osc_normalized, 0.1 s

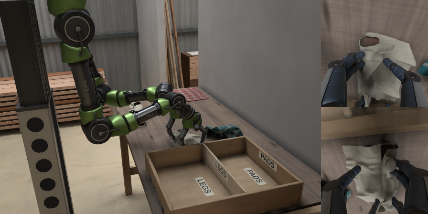R 529 -152 50, 6 0 -100, -100 0 -6, 65, tips 0 -40 145, 12 43 145, -12 40 147. L 505 -4 38, -4 0 -100, 100 4 -4, 42, tips 0 29 146, 12 -30 148, -12 -29 146. Base. Camera 96 -1283 685, 23 91 -35, 96 -26 -4

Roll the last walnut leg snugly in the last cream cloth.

[0.016, 0.004, -0.010, -0.003, 0.006, 0.002, 0.19, 0.000, 0.000, 0.000, 0.000, -0.006, 0.002, 0.000, 0.000, 0.000, 0.009, -0.014, -0.006, 0.004, 0.008, -0.001, 0.36, 0.000, 0.000, 0.000, 0.000, 0.009, -0.003, 0.000, 0.000, 0.000, 0.000, 0.000, 0.000]
